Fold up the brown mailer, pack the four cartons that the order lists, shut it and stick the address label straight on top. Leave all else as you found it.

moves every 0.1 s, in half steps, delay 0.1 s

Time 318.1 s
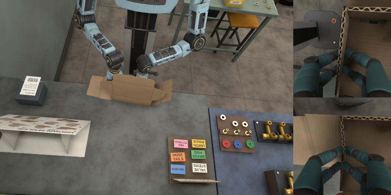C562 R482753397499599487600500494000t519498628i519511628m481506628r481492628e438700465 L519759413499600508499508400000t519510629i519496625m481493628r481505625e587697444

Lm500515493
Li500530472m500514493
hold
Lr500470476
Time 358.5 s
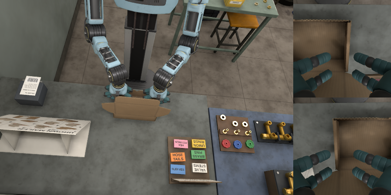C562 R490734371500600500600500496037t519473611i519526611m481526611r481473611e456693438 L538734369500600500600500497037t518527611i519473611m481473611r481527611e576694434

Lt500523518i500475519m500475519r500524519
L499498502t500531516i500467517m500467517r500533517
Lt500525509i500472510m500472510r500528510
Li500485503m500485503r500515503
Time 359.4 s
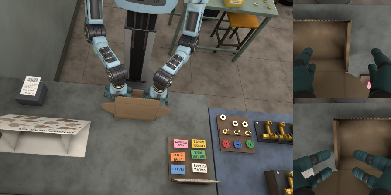C562 R490734371500600500600500496037t519473611i519527611m481527611r481473611e456693438 L538734369500600500600500497112t519566631i519434631m481434631r481566631e576693434

Rt500477518i500525519m500525519r500476519
Rt500469516i500533517m500533517r500467517
Rt500475509i500528510m500528510r500472510
Ri500515503m500514503r500485503
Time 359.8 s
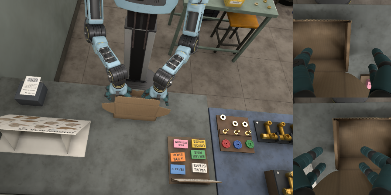C562 R490734371500600500600500496101t518441631i519558631m481558631r481442631e456693438 L538734369500600500600500497112t519566631i519434631m481434631r481566631e576693434

Rt500493500i500508500m500508500r500492500
hold
hold
R500498504 L500500504
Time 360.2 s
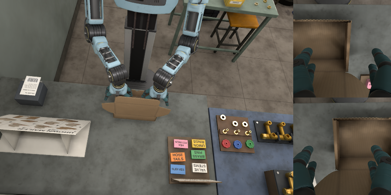C562 R490734371500600500600500496112t518434631i519566631m481566631r481434631e456693438 L538734369500600500600500497112t519566631i519434631m481434631r481566631e576693434

R499498506 L499500506 B502500500
R499498511 L499500511 B504501500
R498500514 L498498513 B506501500
R498500519 L499500517 B507501500
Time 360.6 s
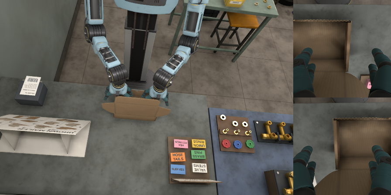C562 R490734371500600500600500496112t518434631i519566631m481566631r481434631e456694438 L537734369500600500600500497112t519566631i519434631m481434631r481566631e576694433

R498500523 L498500523 B509501501
R496498527 L495498529 B510502501
R496500531 L496498531 B512502500
R494500535 L495498533 B513502500
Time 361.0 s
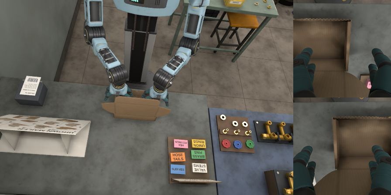C562 R490734370500600500600500496112t518434631i519566631m481566631r481434631e455696437 L538734368500600500600500497112t519566631i519434631m481434631r481566631e578695432

R495500538 L495500538 B514502501
R495500539 L495500539 B515502501
R494500541 L494500541 B516502500
R493498543 L494500541500502500500 B516503500
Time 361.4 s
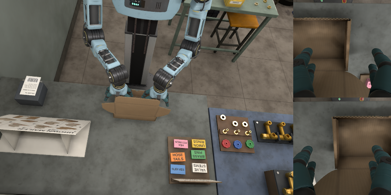C562 R490734370500600500600500496112t518434631i519566631m481566631r481434631e454698435 L537734368500600500600500497112t519566631i519434631m481434631r481566631e580697430

R494498541 L494500541 B515503501
R495500542 L495498542 B515502501
R495500542 L495498542 B515502500
R494500541 L494500541 B515502500
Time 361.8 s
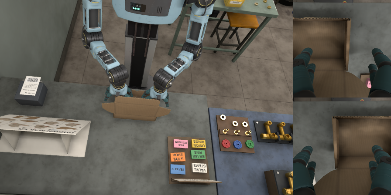C562 R490734370500600500600500497112t518434631i519566631m481566631r481434631e452700434 L538734368500600499600500496112t519566631i519434631m481434631r481566631e582699428

R495500539 L494500537 B514502501
R494500535 L496500536 B513502501
R495498533 L495498533 B512502500
R496498531 L496500531 B510502500
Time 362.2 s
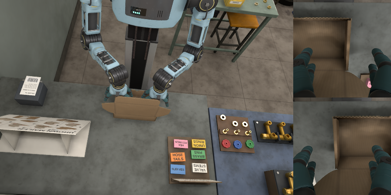C562 R490734370500600500600500497112t518434631i519566631m481566631r481434631e451701433 L537734368500600499600500496112t519566631i519434631m481434631r481566631e584700426

R496498527500502500500 L496498527e496504518 B508502500
R496500522 L499500521 B507501500
R499500517 L499498517 B506501500
R499500511 L497500512
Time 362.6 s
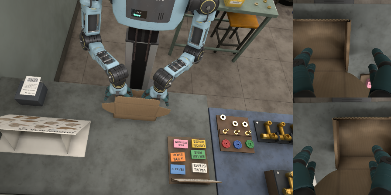C562 R490734371500600500600500496112t518434631i519566631m481566631r481434631e450701432 L538734369500600499600500496112t519566631i519434631m481434631r481566631e584701426

B501500500
R499498506
L500498504
hold
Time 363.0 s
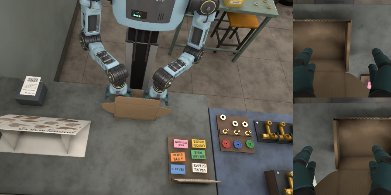C562 R489734371500600500600500496112t518434631i519566631m481566631r481434631e450701433 L537734369500600500600500496112t519566631i519434631m481434631r481566631e584701426

hold
hold
R475486506500486496500t500510500i500490500m500490500r500509500 L540490510497500501500t500490500i500510500m500510500r500490500
R448474511502470492500t500512500i500487500m500488500r500512500 L580480518493500501500t500488500i500513500m500512500r500488500
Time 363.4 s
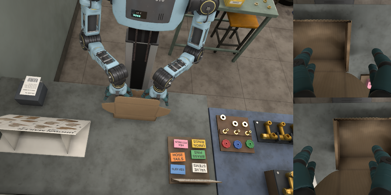C562 R487733371501600500600499500105t518440631i519561631m481561631r481439632e449701433 L541734369500600499600500496105t519560631i519439631m481439631r481561632e585701426

R429466515502460490500t500512500i500488500m500488500r500511500 L611474522491500500500t500490500m500511500r500489500
R423462517503456488500t500511500i500488500m500489500r500510500e411474502 L621472520491500500500t500497501i500506501m500506501r500495501
R422462516503454488500t500512500i500488500m500489500r500511500e392460495 L622472505492502498500t500487501i500520501m500520501r500480501
R421462511502452487500t500511500i500488500m500489500r500511500e380446492 L618474485492502498500t500497500i500505500m500504500r500497500
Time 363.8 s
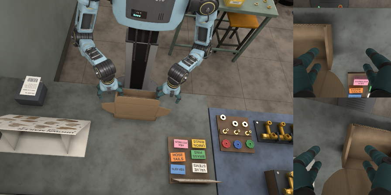C562 R476728374507600502597493522079t518453631i519548631m481549631r481450632e435697434 L558730372499600494600501496085t519551632i519450632m481450632r481550633e600699435

R422464505499442488500t500511500i500488500m500489500r500510500e373428488 L602480453492500498500t500491500i500514500m500514500r500487500
R424464497494430488500t500512500i500488500m500489500r500510500e372408486 L584486425492500498500t500506499i500491499m500491499r500508498
R433470488490416489500t500512500i500488500m500489500r500511500e390406485 L564492402492500498500
R442474477485408489500t500512500i500488500m500489500r500511500 L549496388492500498500
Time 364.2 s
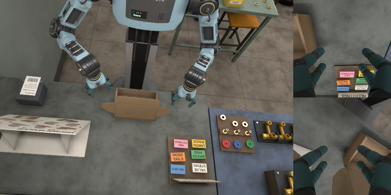C562 R463722373513599503576488564047t518470631i519533631m481535631r481464632e414684432 L575727359499599489600500496085t519552631i519450632m481450632r481550632e607696432

R453480469481404489500t500511500i500488500m500488500r500511500 L541498382492498498500
R461484461478402490500t500506500i500495500m500488500r500513500 L537500380491498500500
R470486455477402491500t500504500i500494500m500494500r500506500 L535500379e481478418
R485488448477408493500m500495500r500507500 L533500383491500500500e479474419
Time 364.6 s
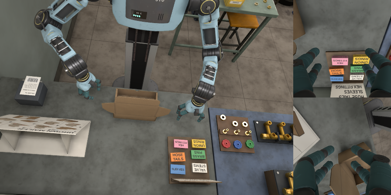C562 R457719367517599500535494593031t518478631i519525631m481524632r481475632e406675430 L580727340499599486600500496089t519553631i519448631m481447632r481553631e605693418

R510494443477432498500t500504499i500495499m500495499r500505499 L530498395e480474426
R531500444480460504500t500501500i500498500m500498500r500503500 L526498413494500499500
R532500460487482505500 L518498444
Rt500499500 L508498473
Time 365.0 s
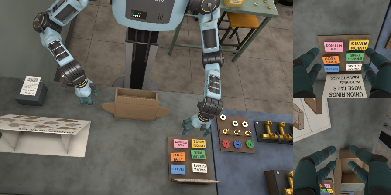C562 R459719357517598495505504600025t518480631i519521631m481521631r481479632e409676424 L585727324499599484600500496089t519553631i519447631m481447632r481553631e603689407

Rt500499500
hold
hold
L499500502
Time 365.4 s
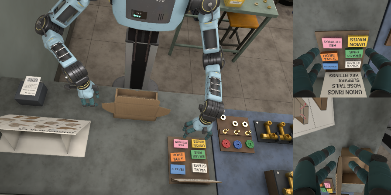C562 R460719356517598494504506600026t518479631i519521631m481521631r481479632e410676423 L585727323499599483600500496089t519553631i519447631m481447632r481553631e602688406

hold
hold
Re502510496 L501498503e499508497
Re502516496 Le500514496
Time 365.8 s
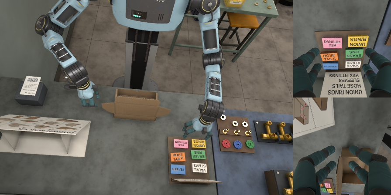C562 R460719356517598494504506600026t518479631i519521631m481521631r481479632e410677423 L585727323499599483600500496089t519553631i519447631m481447632r481553631e602689406

Re501522494 Le501520494
Re500524491 Le502524492
Re499528488 Le501528489
R500496500e500532487 L500496500e502530487
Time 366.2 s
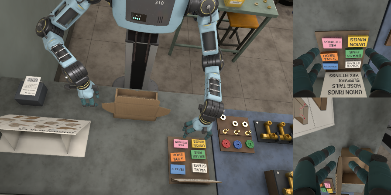C562 R460719356517598494504506600026t518479631i519521631m481522631r481479632e409681422 L585727323499599483600500496089t519553631i519447631m481447632r481553631e603693405

Re501536485 Le502534486
Re501538485 Le501536485
Re500540482 Le501538483
Re501542480 Le501538483
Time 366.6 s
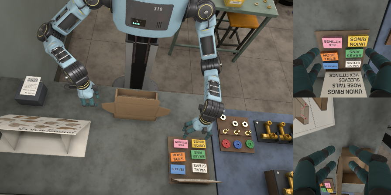C562 R460719356517598494504506600026t518479631i519521631m481522631r481479632e409687420 L585727323499598483600500496089t519553631i519447631m481447632r481553631e603699403

Re501542479 Le502538481
Re503542479 Le501538480
Re504542478 Le498538481
Re504542478 Le499536479
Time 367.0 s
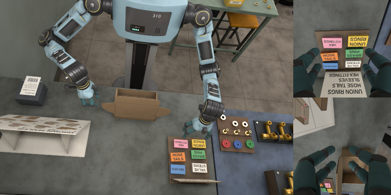C562 R460718356517598494504506600026t518479631i519521631m481522631r481479632e409694417 L585727323499598483600500496089t519553631i519447631m481447632r481553631e603705400

Re505542476 Le499536479
R501500503e505542476 Le508530479
Re508540475 L501500503e521522479
Re507536477 L501500503e531512481
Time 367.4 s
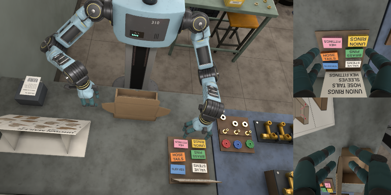C562 R460719356517598494504506600026t518479631i519521631m481522631r481479632e410701413 L585727323499599483600500496089t519553631i519447631m481447632r481553631e605711396

Re506532478 Le532506484
Re504524482 Le528502489
Re500516487 L501500503e522502491
R499500502 Le517500493
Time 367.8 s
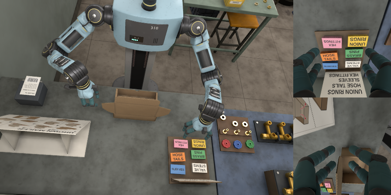C562 R460718356517598494504506600026t518479631i519521631m481522631r481479632e410705410 L585727323500599483600500496089t519553631i519447631m481447632r481553631e610712394

R499502502
hold
hold
hold
L472518471502496501500i500499500r500501500e489482477
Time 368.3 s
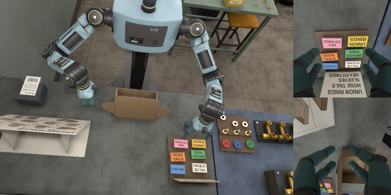C562 R460719356517598494504506600026t518479631i519521631m481522631r481479632e410706409 L585727323499599483600500496089t519553631i519447631m481447632r481553631e611712394

L447536439504490500500e470466455
L429550416504486500500e445460438
L430558409504486500500
L442570413503490499500
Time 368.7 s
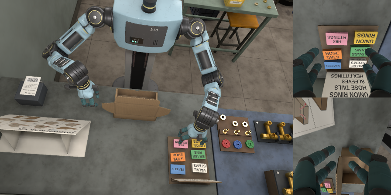C562 R460719356517598494504506600026t518479631i519521631m481522631r481479632e410707409 L575734311500599487600500503090t519553631i519447631m481447632r481553631e603706385

L459578423
L478560449500496500500
hold
hold
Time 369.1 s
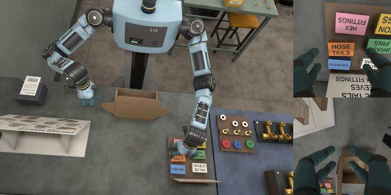C562 R460719356517598494504506600026t518479631i519521631m481522631r481479632e410707409 L570744301501599489600500506090t519553631i519447631m481447632r481553631e593702380

L500502500
hold
hold
L501518503
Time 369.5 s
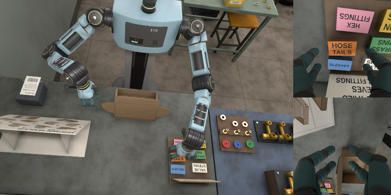C562 R460719356517598494504506600026t518479631i519521631m481522631r481479632e410707409 L570745301501599488600500506090t519553631i519447631m481447632r481553631e593702380

L501536503
L501546503
L501548503
L501546503
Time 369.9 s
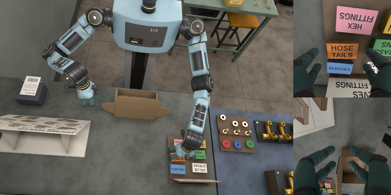C562 R460719356517598494504506600026t518479631i519521631m481522631r481479632e410707409 L570752300501599488600500506090t519553631i519447631m481447632r481553631e592705380

L501542503
L503528504
hold
L501504503
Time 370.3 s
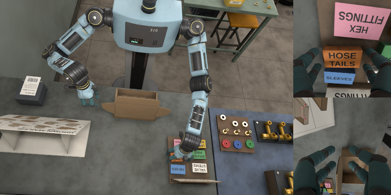C562 R460719356517598494504506600026t518479631i519521631m481522631r481479632e410707409 L570758300501599488600500506090t519553631i519447631m481447632r481553631e591706381

hold
hold
L501498503
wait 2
L501496503
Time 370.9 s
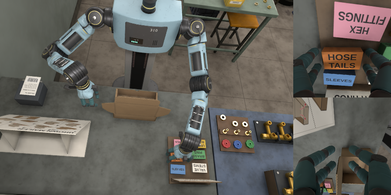C562 R460719356517598494504506600026t518479631i519521631m481522631r481479632e410707409 L570758300501599488600500506090t519553631i519447631m481447632r481553631e591706381

hold
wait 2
Lt500494500i500505500m500505500r500494500
Lt500488500i500511500m500511500r500488500
Lt500488500i500511500r500488500
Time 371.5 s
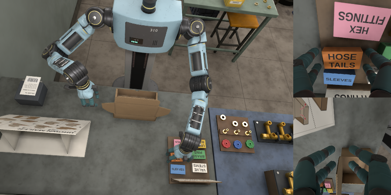C562 R460719356517598494504506600026t518479631i519521631m481522631r481479632e410707409 L570757300501599488600500506080t519547631i519451631m481451632r481548631e591706381

Lt500496500i500509500m500509500r500495500
Lt500501500i500499500m500499500
Lt500496500i500504500m500504500r500495500
Lt500492500i500509500m500509500r500489500
Lt500489499i500514499m500514499r500485499
L503490504i500515499
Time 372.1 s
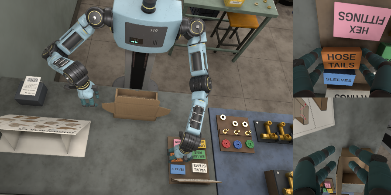C562 R460719356517598494504506600026t518479631i519521631m481522631r481479632e410707409 L570757300501599488600500506071t519542631i519455631m481456631r481542631e591706381

L501448507
L501402516t500492500
L501376540500506500500
L500378569500512500500
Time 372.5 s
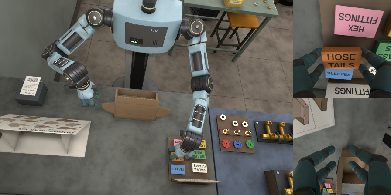C562 R460719356517598494504506600026t518479631i519521631m481522631r481479632e410707409 L570748302501599487600500506069t519541631i519456631m481456631r481542631e595705381

L500408602500526500500e570514533
L501442629500538500500e596510550
L498470648503546499500e617492562
L498486658503552499500e623468567
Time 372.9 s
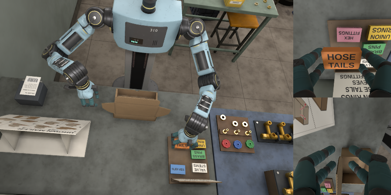C562 R460719356517598494504505600026t518479631i519521631m481522631r481479632e410707409 L570733318499599485600500490069t519542631i519456631m481456631r481542631e610706389

L496494662504554500500e617456571
L495498664506554501500e599458571
L494498661506554501500e579464571
L489496659506556501500e563474568
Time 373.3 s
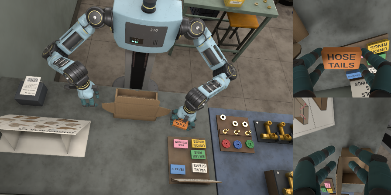C562 R460719356517598494504505600026t518479631i519521631m481522631r481479632e410707409 L569731348495599486590498457069t519542631i519456631m481456631r481542631e628699401

L469496649506560501500e538484547
L443498634504564500500
L408500600504566500500e467520467
L378502566504564500500e432522424
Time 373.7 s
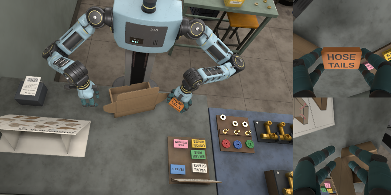C562 R460719356517598494504506600026t518479631i519521631m481522631r481479632e410707409 L561731370491599490570499428069t519542631i519456631m481456631r481542631e632699406

L358502534502560501500e403512396
L348504512502558501500e390490388
L346504502500554500500e374486396
L345504499500554500500e365490411
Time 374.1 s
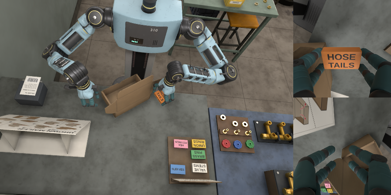C562 R460719356517598494504506600026t518479631i519521631m481522631r481479632e410707409 L539732374489599494545500411069t519542631i519456631m481456631r481542631e614699388

L345504499500554500500
L345504499499554502500
L345504499499552502500
L352504498498550504500
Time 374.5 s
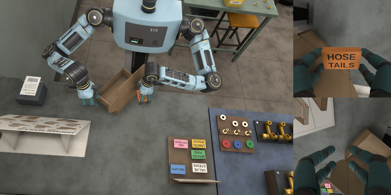C562 R460719356517598494504506600026t518479631i519521631m481522631r481479632e410707409 L513733373489599498515500401069t519542631i519456631m481456631r481542631e590698377

L396502499498536504500
L446500501
L483498503
hold
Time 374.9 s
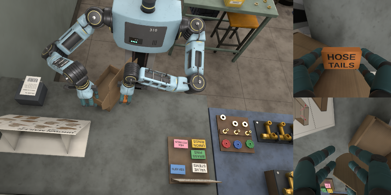C562 R460719356517598494504506600026t518479631i519521631m481522631r481479632e410707409 L496733373488599500496500400069t519542631i519456631m481456631r481542631e578697376

hold
hold
hold
hold
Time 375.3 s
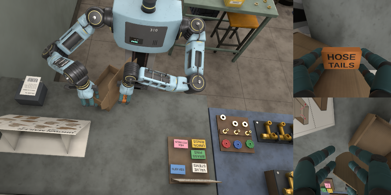C562 R460719356517598494504506600026t518479631i519521631m481522631r481479632e410707409 L496733373488599500496499400069t519542631i519456631m481456631r481542631e577697376

L502500501
hold
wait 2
L542498491
R502500505500502500500e495494502 L582496481
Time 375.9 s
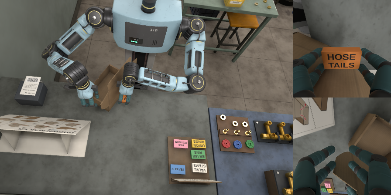C562 R460719356517598494504506600026t518479631i519521631m481522631r481479632e410707409 L497734372488599500496499400069t519542631i519456631m481456631r481542631e579697376

R504514520502514505500e481484513 L614494483
R505528536506530510500e469474523 L627494494
R503540550509542513500e460466532 L629494504
R499546557510548516500e464464529 L629494508501500498500
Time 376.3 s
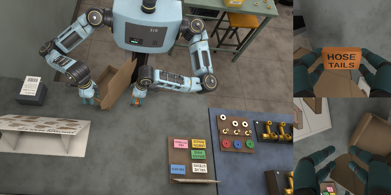C562 R460724362511599495521503598026t518479631i519521631m481522631r481479632e406703413 L520733370487599499496499400069t519542631i519456631m481456631r481542631e598698379

R498550559510548516500e470464526 L628496510
R500554555511546514500e474468523 L628496510
R501562545510538511500e480476519 L628496510
R500568533507528508500 L629496513
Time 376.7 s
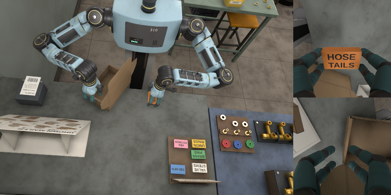C562 R460734370502600499545501589026t518479631i519521631m481522631r481479632e401697417 L542732372487599500496499400069t519542631i519456631m481456631r481542631e618696389

R499572520 L627494512
R499572511 L627494512
R499566506 L627494512
R500558504499500502500 L621496511
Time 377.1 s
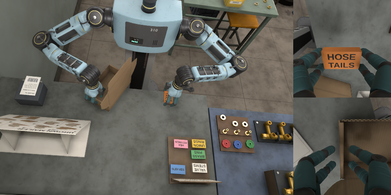C562 R460746372501600500549500587026t518479631i519521631m481522631r481479632e400699420 L563731373487599500496499400069t519542631i519456631m481456631r481542631e635689406

R501550503 L591496508
R501542503 L556498507
R499528502 L525498503
hold
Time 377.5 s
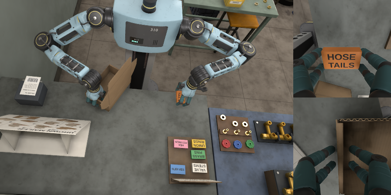C562 R460752372500600500549500587026t518479631i519521631m481522631r481479632e401701421 L573731374487599500496499400069t519542631i519456631m481456631r481542631e642683418

hold
R499500502
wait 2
Rt500505500i500494500m500494500r500507500
hold
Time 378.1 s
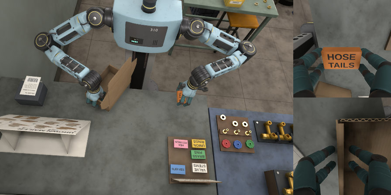C562 R460753372500600500549500587025t518479631i519521631m481521631r481479632e401701421 L573731374488599500496499400069t519542631i519456631m481456631r481542631e642683418

Rt500505500i500494500m500494500r500507500
Rt500505500i500494500m500494500r500507500
Rt500505500i500494500m500494500r500507500
Rt500505500i500494500m500494500r500507499
